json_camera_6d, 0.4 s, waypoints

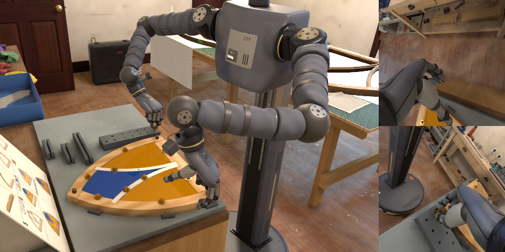R -142 -5 1443, -1 89 46, 85 24 -46, 1, tips 15 35 124, 16 57 125, 7 45 63, -10 42 57, -22 41 52. L 4 174 860, -36 77 53, -88 -46 8, 84, tips 3 26 115, 21 -73 126, 2 -74 126, -10 -40 67, -22 -39 60. Base. Camera 761, 3 -88 -47
{"right": {"position": [-0.142, -0.005, 1.443], "rotation": [0.523, -0.384, 0.761, 0.852, 0.244, -0.462], "gripper": 0.001, "thumb": [0.015, 0.035, 0.124], "index": [0.016, 0.057, 0.125], "middle": [0.007, 0.045, 0.063], "ring": [-0.010, 0.042, 0.057], "little": [-0.022, 0.041, 0.052]}, "left": {"position": [0.004, 0.174, 0.860], "rotation": [-0.305, 0.441, -0.844, -0.883, -0.462, 0.078], "gripper": 0.084, "thumb": [0.003, 0.026, 0.115], "index": [0.021, -0.073, 0.126], "middle": [0.002, -0.074, 0.126], "ring": [-0.010, -0.040, 0.067], "little": [-0.022, -0.039, 0.060]}, "base": [0.000, 0.000, 0.000]}

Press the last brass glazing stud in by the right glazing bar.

{"right": {"position": [-0.144, -0.016, 1.406], "rotation": [0.524, -0.384, 0.760, 0.852, 0.244, -0.464], "gripper": 0.001, "thumb": [0.016, 0.043, 0.121], "index": [0.018, 0.048, 0.121], "middle": [0.007, 0.045, 0.063], "ring": [-0.010, 0.042, 0.056], "little": [-0.022, 0.041, 0.051]}, "left": {"position": [0.004, 0.174, 0.861], "rotation": [-0.305, 0.441, -0.844, -0.883, -0.462, 0.078], "gripper": 0.083, "thumb": [0.003, 0.025, 0.115], "index": [0.021, -0.072, 0.126], "middle": [0.002, -0.074, 0.126], "ring": [-0.010, -0.040, 0.066], "little": [-0.021, -0.039, 0.059]}, "base": [0.000, 0.000, 0.001]}
